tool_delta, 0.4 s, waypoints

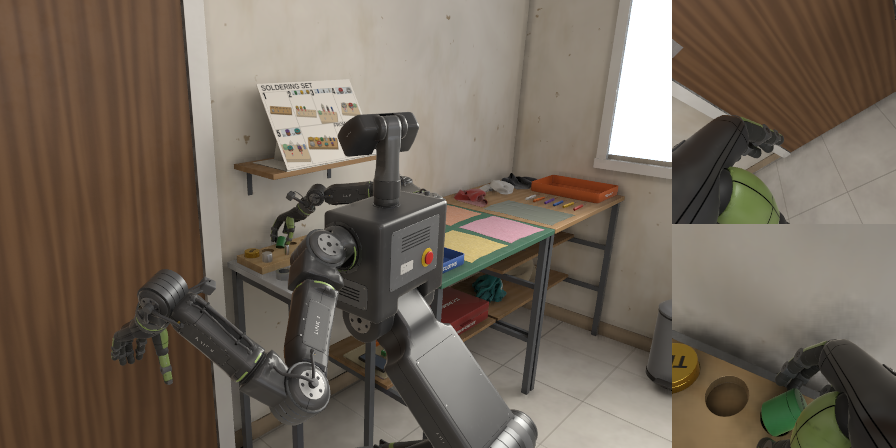R -200 661 1831, -26 93 -26, -69 1 72, 52, tips 15 13 124, 23 80 126, 6 80 125, -10 40 66, -21 39 60. L -360 587 906, 0 100 0, 75 0 -67, 96, tips 15 12 123, 21 -106 124, 4 -106 125, -13 -107 122, -28 -104 102. Base. Camera 711, 0 31 95, 100 0 0

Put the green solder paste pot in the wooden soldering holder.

R487497494500500500499t500500500i500500500m500500500r500499500l501500500 L500500500500500500500 B500500500
